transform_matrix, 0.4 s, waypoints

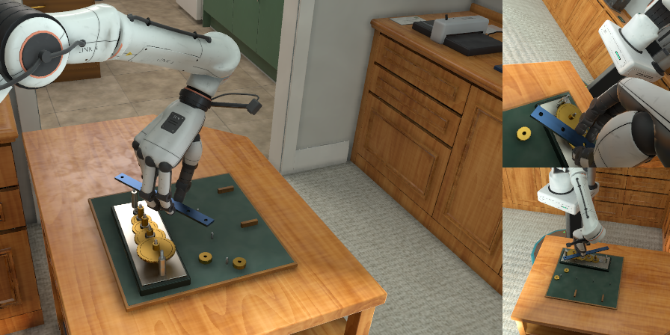R 473 407 132, -4 4 -100, -64 -77 -1, 16, tips 21 49 176, 34 86 178, 9 86 178, -15 61 79, -31 60 72. Base. Camera 506 -515 792, 11 84 -53, 99 -9 7
matrix: 0.765 -0.643 -0.036 0.473 -0.642 -0.766 0.038 0.407 -0.052 -0.006 -0.999 0.132; gripper: 0.016; thumb: 0.021 0.049 0.176; index: 0.034 0.086 0.178; middle: 0.009 0.086 0.178; ring: -0.015 0.061 0.079; little: -0.031 0.060 0.072
base: 0.000 0.000 0.000

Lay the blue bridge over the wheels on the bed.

matrix: 0.549 -0.835 -0.036 0.452 -0.833 -0.550 0.061 0.394 -0.071 -0.003 -0.997 0.133; gripper: 0.001; thumb: 0.024 0.078 0.165; index: 0.031 0.071 0.172; middle: 0.008 0.071 0.171; ring: -0.015 0.062 0.079; little: -0.030 0.059 0.073
